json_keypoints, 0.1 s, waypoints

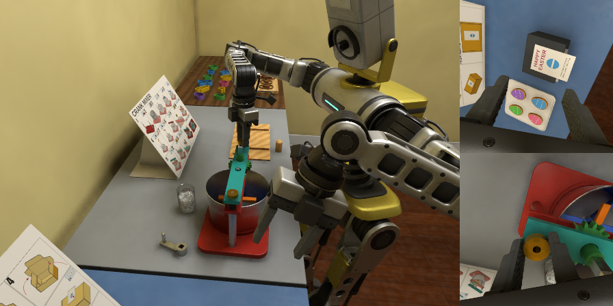R 332 -115 216, 0 0 -100, -16 99 0, 28. L 404 390 302, 38 -1 -93, -87 33 -36, 64. Base. Camera 567 745 705, -19 -84 -52, -98 22 0
{"right": {"points": [331.7, -114.8, 335.9, 335.7, -138.9, 215.9, 327.8, -91.2, 215.8]}, "left": {"points": [358.5, 390.8, 412.9, 367.0, 403.7, 286.7, 440.2, 376.1, 316.7]}, "base": [0.0, 0.0, 0.000]}

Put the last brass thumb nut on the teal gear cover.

{"right": {"points": [331.2, -115.2, 333.6, 334.9, -134.1, 213.6, 328.7, -96.0, 213.7]}, "left": {"points": [358.6, 390.9, 413.1, 367.1, 403.8, 286.9, 440.4, 376.2, 316.9]}}
